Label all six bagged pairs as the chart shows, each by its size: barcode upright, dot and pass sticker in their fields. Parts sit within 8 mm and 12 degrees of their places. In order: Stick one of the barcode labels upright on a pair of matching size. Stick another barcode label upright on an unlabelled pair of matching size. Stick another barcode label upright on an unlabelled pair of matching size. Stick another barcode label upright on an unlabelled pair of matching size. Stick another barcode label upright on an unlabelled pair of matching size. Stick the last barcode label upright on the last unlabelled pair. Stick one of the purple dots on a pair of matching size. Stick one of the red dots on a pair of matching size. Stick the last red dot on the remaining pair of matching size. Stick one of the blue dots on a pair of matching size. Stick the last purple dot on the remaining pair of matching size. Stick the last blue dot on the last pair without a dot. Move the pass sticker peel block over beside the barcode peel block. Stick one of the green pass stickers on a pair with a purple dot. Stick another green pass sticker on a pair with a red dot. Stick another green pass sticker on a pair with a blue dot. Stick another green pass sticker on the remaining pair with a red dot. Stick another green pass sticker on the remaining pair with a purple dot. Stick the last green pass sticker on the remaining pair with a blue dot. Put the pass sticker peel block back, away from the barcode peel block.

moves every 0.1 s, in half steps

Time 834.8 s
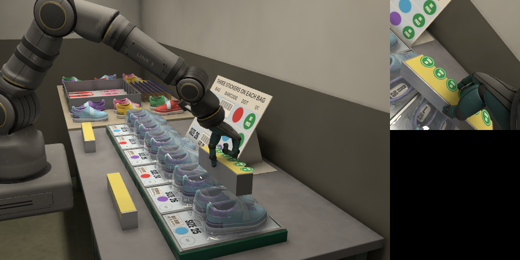C517 R514585471489599496594512532020t513518604i513564605m505538553e429498463

R502492500 B474516499
Rt505533487m500500499 B488508500
hold
hold
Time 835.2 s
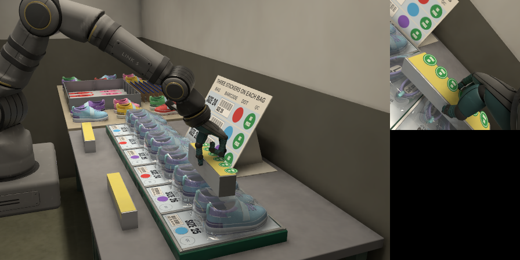C517 R509585472489599496594512532020t514518604i513564605m505538553e421498464

hold
hold
R489490508500490500500
R483490517500480500500
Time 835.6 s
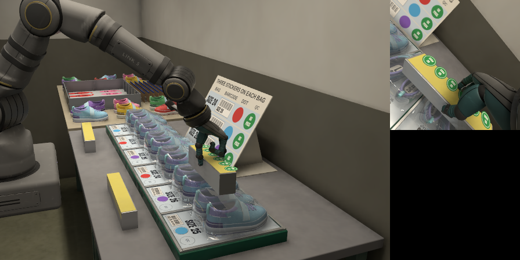C517 R508585472489599496593512535020t515518604i513564605m505538552e421498464

R472490529500470500500
R463490536500464500500
R453492546500458500500
R446490553500452500500
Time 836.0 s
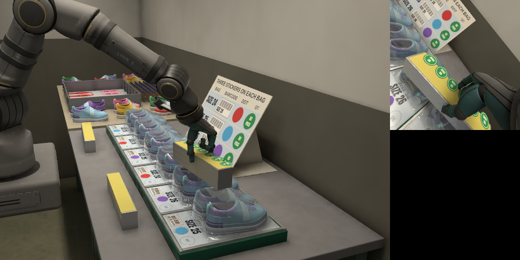C517 R502585479490599493583512555020t515518604i513564605m505538552e418497463

R441492558500446500500
R437492561500440500500t502533487
R435494563500436502500
R435492563500432502500
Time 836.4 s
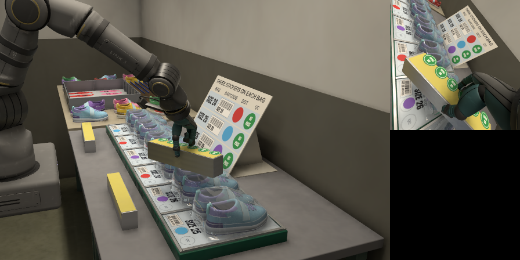C517 R491585490493599489557513581020t514518604i513564605m505538552e415495462

R435492563502432502500
R435494563502432500500
R435496563502432500500
R435496563500432500500
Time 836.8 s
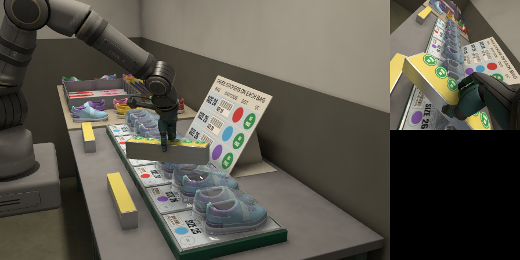C517 R480585501499599488519512597020t514518604i513564605m505538552e414494462

R435496563500432502500
R435498563500432502500
R435498563500432502500
R435498561500432500500
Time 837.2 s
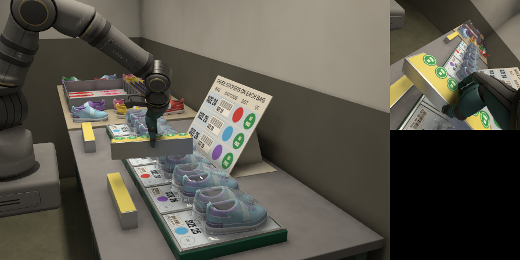C517 R468586512503599488477512597020t514518604i513564605m505538552e416495464

R435498561500432500500t501533487
R435500561500432500500
R435502561500432502500
R435502561500432502500
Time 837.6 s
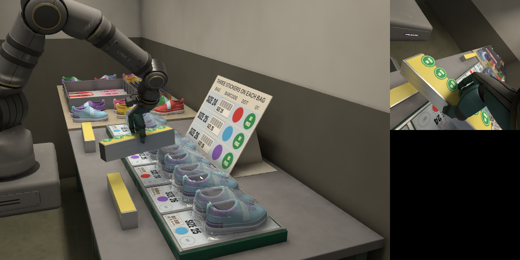C517 R457588523508599490440512579020t512518604i513564605m505538552e419496467

R437502561500432502500
R437504561500432500500
R437506559500432500500
R435508559500432500500
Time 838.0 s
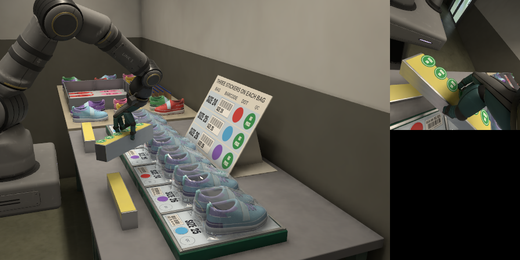C517 R446590534511599494412513547020t512518604i513564605m505538552e424500473

R435510559500432500500
R437512559500434500500
R439516559500436500500
R440518556500438500500
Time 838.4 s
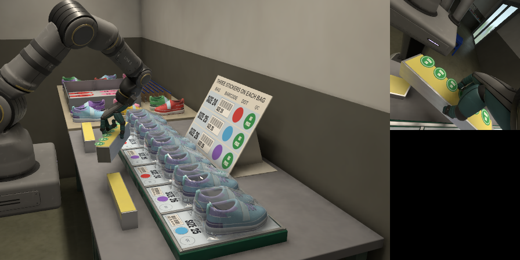C517 R435594545513599498401513508020t512518604i513564605m505538552e429505482

R442524554500442500500
R444530552502448500500
R449538545502456502500
R457542537502464502500
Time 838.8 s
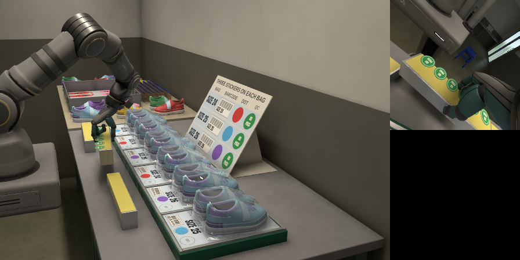C517 R425601555512599503403512477020t512518604i513564605m505538552e432512494

R472542525500470500500t505533487
R484540513500478500500
R492540503500486500500
R496538499
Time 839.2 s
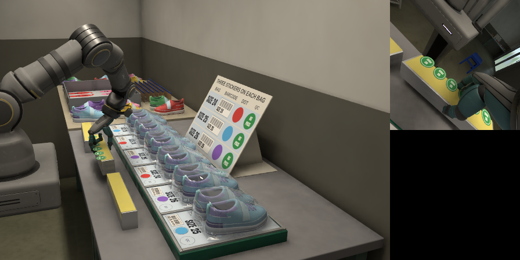C517 R422610558511599504407512465020t512518604i513564605m505538552e433519501

R500532498
R500526498
R500518498
R500512498
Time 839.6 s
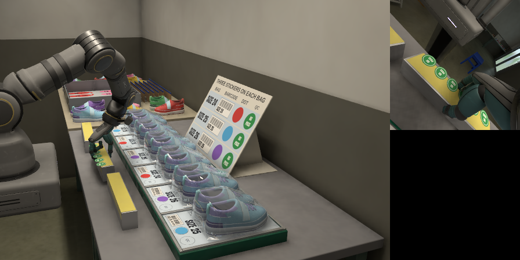C517 R422616558511599504407512464020t513518604i513564605m505538552e434523503

R500508498
R500504498
hold
R500494498
